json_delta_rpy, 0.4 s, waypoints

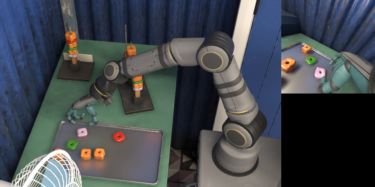R 556 3 809, -1 41 -91, 100 1 0, 26, tips 13 13 91, 13 66 91, 6 37 62. Base. Camera 260 753 1814, 10 -67 -74, -99 -14 0

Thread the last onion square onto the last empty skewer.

{"arm": {"position": {"x": -0.4, "y": 14.3, "z": -22.9}, "rotation": {"roll": -0.1, "pitch": -0.2, "yaw": 3.1}, "thumb": {"thumb_x": 0.0, "thumb_y": 1.5, "thumb_z": -0.5}, "index": {"index_x": 0.0, "index_y": -1.5, "index_z": 0.0}, "middle": {"middle_x": 0.0, "middle_y": 0.1, "middle_z": -0.2}}, "base": {"forward": 0.1, "left": 0.0, "turn_left": 0.0}}
